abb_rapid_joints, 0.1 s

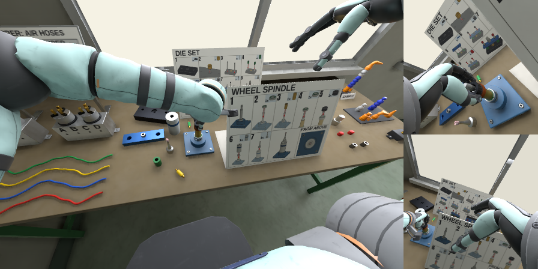R joints 126 119 -76 125 -95 88 -142, 378 -314 385, 12 46 -88, 97 -26 0, 81, tips 13 -10 103, 18 89 104, 3 90 105. L joints 119 18 -95 93 98 -88 133, 469 -116 129, 0 0 -100, -100 -2 0, 28, tips 11 -19 104, 20 -60 105, 5 -60 105. Torso joints 226. Base. Head -15 44. Camera 146 -26 492, 59 -19 -79, -26 -96 4
T_ROB_R: MoveAbsJ [126.3,118.7,-76.5,125.1,-95.4,88.2,-142.2], vmax, fine, tool0;
T_ROB_R: g_MoveTo 80.6;
T_ROB_R: Set_thumb [12.7,-10.4,103.3];
T_ROB_R: Set_index [17.8,89.0,104.3];
T_ROB_R: Set_middle [3.4,89.6,105.3];
T_ROB_L: MoveAbsJ [119.4,18.3,-95.2,93.2,97.7,-88.4,132.9], vmax, fine, tool0;
T_ROB_L: g_MoveTo 28.4;
T_ROB_L: Set_thumb [11.0,-18.6,104.4];
T_ROB_L: Set_index [20.3,-59.7,105.3];
T_ROB_L: Set_middle [5.2,-59.6,105.5];
Set_torso [225.5];
Set_base [0.0,0.0,0.0];
Set_head [-15.4,43.7];

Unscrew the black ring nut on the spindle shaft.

T_ROB_R: Set_thumb [12.6,-10.3,103.3];
T_ROB_L: MoveAbsJ [111.7,25.6,-89.4,98.7,85.7,-76.3,105.3], vmax, fine, tool0;
T_ROB_L: g_MoveTo 33.8;
T_ROB_L: Set_thumb [11.0,-14.6,104.4];
T_ROB_L: Set_index [20.3,-63.7,105.3];
T_ROB_L: Set_middle [5.2,-62.6,105.5];
Set_base [0.2,-0.1,0.0];
Set_head [-15.3,43.7];
